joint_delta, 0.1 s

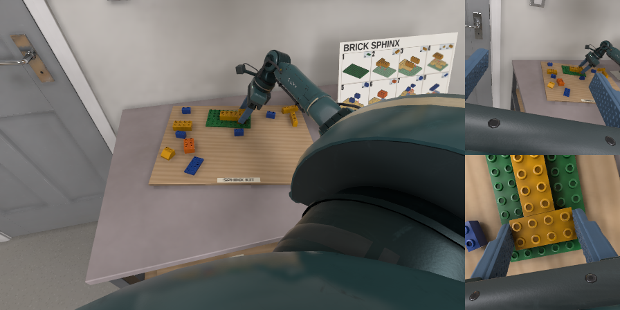R joints 34 52 -8 59 -109 85 -61, 522 -521 37, 34 30 -89, 67 -74 1, 62. L joints 31 40 43 142 -75 88 6, 308 243 435, 65 -76 -7, -76 -65 -5, 110. Torso joints 366. Base. Head -44 47. Camera 85 -53 494, 50 -48 -72, -69 -72 0

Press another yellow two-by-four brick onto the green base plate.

R492503502511503498506491 L503503497499500498502500 T499 B500500500 E500500
